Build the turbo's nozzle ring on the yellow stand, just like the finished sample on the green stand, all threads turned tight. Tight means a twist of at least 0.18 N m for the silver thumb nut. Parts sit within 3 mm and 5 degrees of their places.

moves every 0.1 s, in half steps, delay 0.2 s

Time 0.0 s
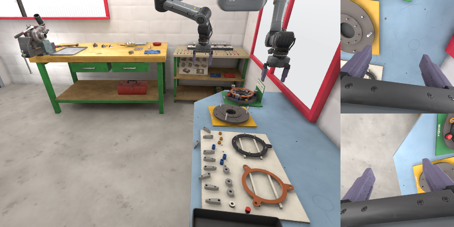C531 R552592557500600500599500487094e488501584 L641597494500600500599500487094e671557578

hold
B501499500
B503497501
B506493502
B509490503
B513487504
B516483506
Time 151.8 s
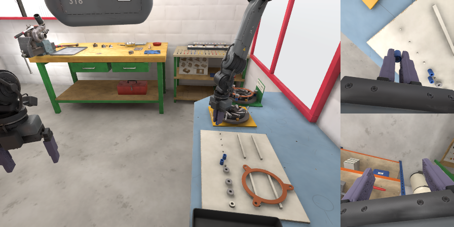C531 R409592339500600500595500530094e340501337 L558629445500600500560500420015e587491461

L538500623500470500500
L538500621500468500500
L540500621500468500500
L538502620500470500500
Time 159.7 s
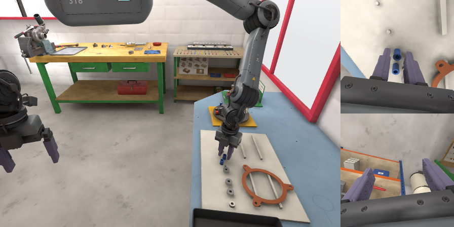C531 R409592339500600500595500530094e340501337 L558647401500600500579500439029e582515439

L500500500
L500500500500500500471
hold
hold
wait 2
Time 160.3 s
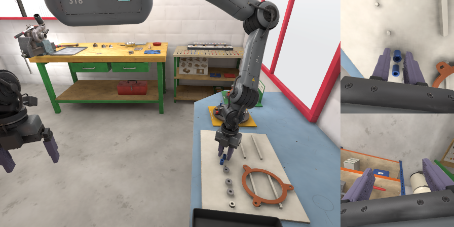C531 R409592339500600500595500530094e340501337 L558648402500600500579500439029e581516438

hold
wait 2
L500494500
L500484500
L502462502500502500500
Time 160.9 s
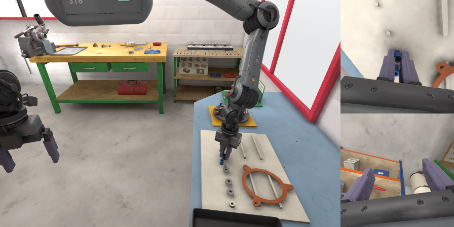C531 R409592339500600500595500530094e340501337 L558648402500600500579500439015e581516438

L505444507
L519434527500508500500
L532434549500516500500
L547450577502524500500
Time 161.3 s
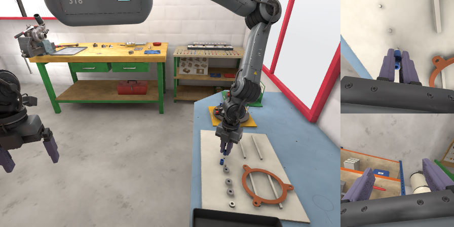C531 R409592339500600500595500530094e340501337 L558640402500600500579500438015e584510441

L558472596502528500500
L566488607500532502500
L569496612498534502500
L571500612498534500500
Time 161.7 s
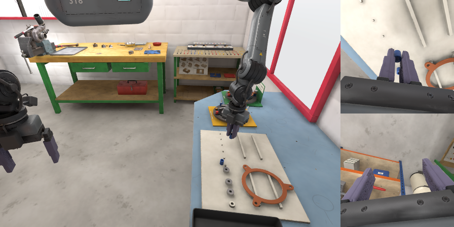C531 R409592339500600500595500530094e340501337 L568629418501600500567500426015e587496454

L569502612500534498500
L569500610500534498500
L569500610500534500500
L571500614500534500500
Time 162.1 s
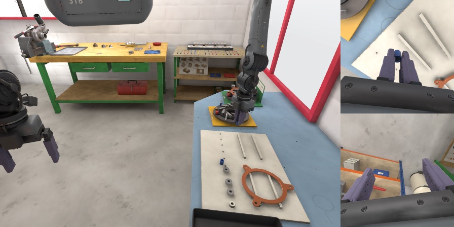C531 R409592339500600500595500530094e340501337 L584629443500600500546500411015e587486462

L569500612500534500500
L566502609500534500500
L565506603500532500500
L555506590500528498500
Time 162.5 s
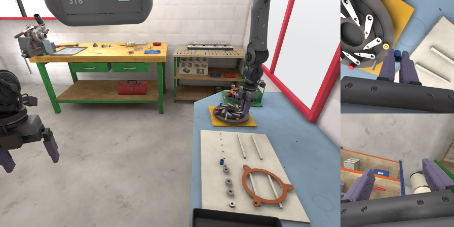C531 R409592339500600500595500530094e340501337 L599629468500600500521500402015e586484465

L544504572500522498500
L530502548502516500500
L517502528502510500500
L508502513
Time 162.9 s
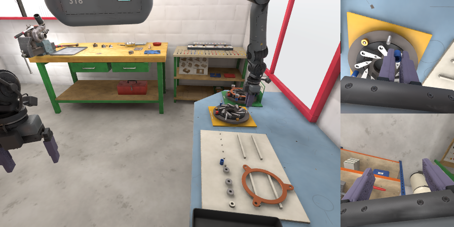C531 R409592339500600500595500530094e340501337 L612630488500600500499500400015e585492465

L503500506
hold
hold
L500502498
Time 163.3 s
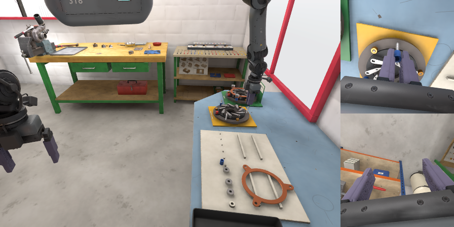C531 R409592339500600500595500530094e340501337 L614630492500600500495500400015e585494465

L500506498
L500512498
L498516498
L498518500e497522494
L500518500e498528490
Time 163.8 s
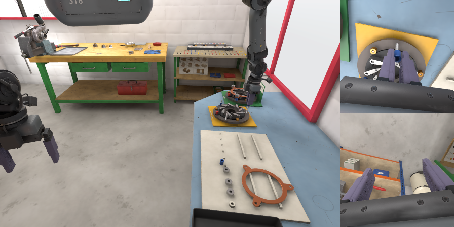C531 R409592339500600500595500530094e340501337 L614632491500600500495500400015e584496465

L500520498e495524495
L500518500e494522499
L500520500
L500520500
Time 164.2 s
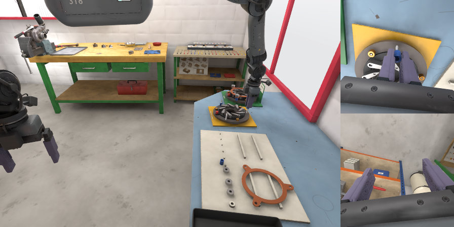C531 R409592339500600500595500530094e340501337 L614636491500600500495500400015e584501464

L500520500
L500518500
L500516500
L500514500
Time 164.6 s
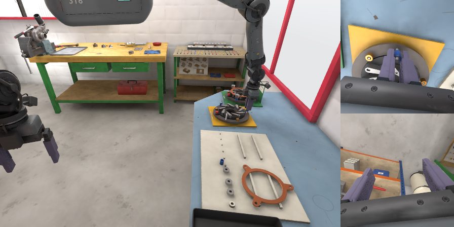C531 R409592339500600500595500530094e340501337 L614640491500600500495500400015e582506464

L500510500
L500506500
hold
hold
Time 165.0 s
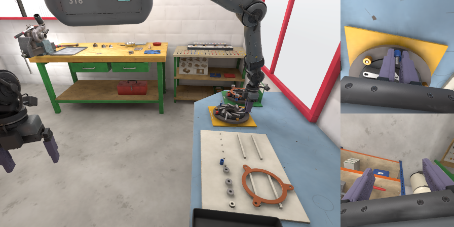C531 R409592339500600500595500530094e340501337 L614643491500600500495500400015e580510464

hold
L500502500500500500510
L500502500500500500507
hold
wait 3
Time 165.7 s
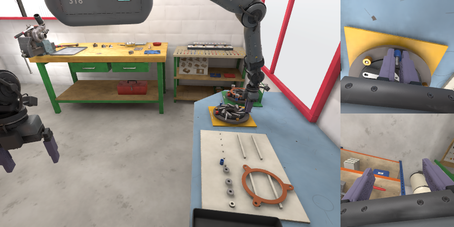C531 R409592339500600500595500530094e340501337 L614643491500600500495500400015e580510464

hold
hold
L500492500
L500484500
L500466498
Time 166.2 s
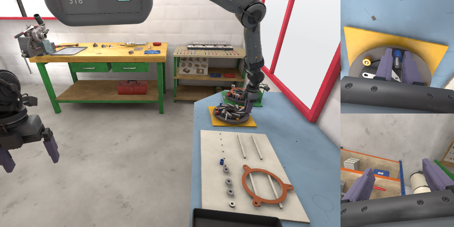C531 R409592339500600500595500530094e340501337 L614643491500600500495500400022e580510464

L497452496
L491452483500498500500
L478462463500496500506
L459480434
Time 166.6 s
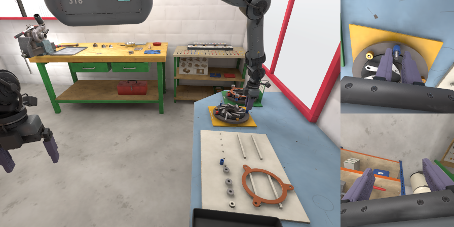C531 R409592339500600500595500530094e340501337 L614636491500600500495500400022e583501464

L445494414500496500500
L437500397500494500500
L434500391500494502500
L431500390498494502500
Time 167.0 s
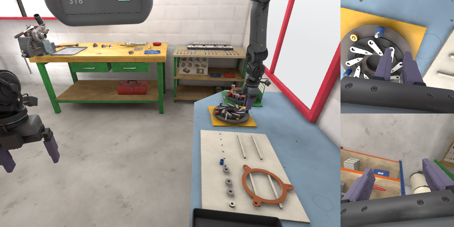C531 R409592339500600500595500530094e340501337 L606631478501600500498500400028e586489464

L431500390500494500500
L433500389500494500500
L433502389500494500500
L432502392500494500500
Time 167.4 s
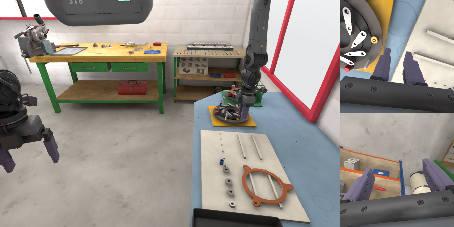C531 R409592339500600500595500530094e340501337 L591631454500600500503500400028e587486463

L431500388500494502500
L431500390500494502500
L431504390500494500500e501546443
L432514394500494500500
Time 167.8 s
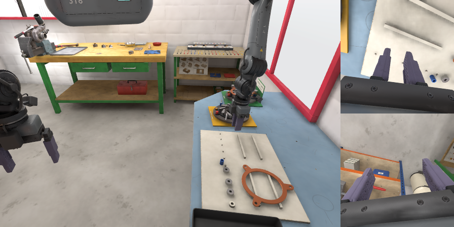C531 R409592339500600500595500530094e340501337 L575631429500600500507500400028e587492458

L439522397500494500500
L448530415500496500500
L456534430500496500500
L470530454
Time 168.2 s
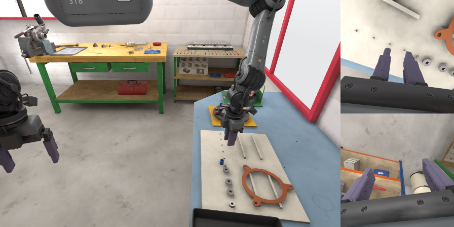C531 R409592339500600500595500530094e340501337 L561634405500600500512500401028e586504444

L483522472
L494512489
L498506498
L500502500
